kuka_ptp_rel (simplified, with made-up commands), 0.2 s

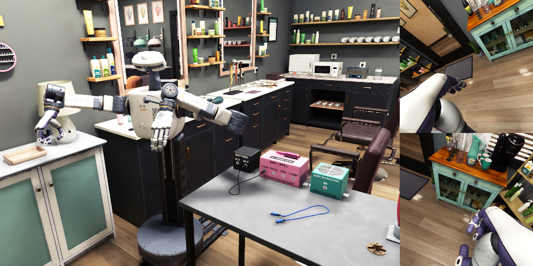R joints 109 53 -89 100 82 -78 82, 600 -219 303, 1 40 -92, 89 -42 -17, 12, tips 18 28 106, 18 67 108, 6 43 74, -10 40 66, -21 39 59. L joints 85 53 -56 125 69 -102 63, 485 200 282, 0 0 -100, -100 0 0, 96, tips 15 12 123, 21 -106 124, 4 -106 125, -13 -107 122, -28 -104 102. Torso joints 661. Camera 1487 656 693, -91 -26 -32, -26 97 -3

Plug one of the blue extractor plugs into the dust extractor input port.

R: PTP_REL {A1 -0.02, A2 0.07, A3 0.00, A4 0.00, A5 0.02, A6 0.03, A7 -0.06}
R: GRIP(12.5)
L: PTP_REL {A1 0.04, A2 -0.10, A3 -0.03, A4 -0.01, A5 -0.02, A6 -0.07, A7 0.06}
L: SET_index({index_x -1.0, index_y 0.0, index_z 0.0})
L: SET_middle({middle_x 0.0, middle_y 6.0, middle_z 0.5})
L: SET_ring({ring_x 0.0, ring_y 3.5, ring_z 0.5})
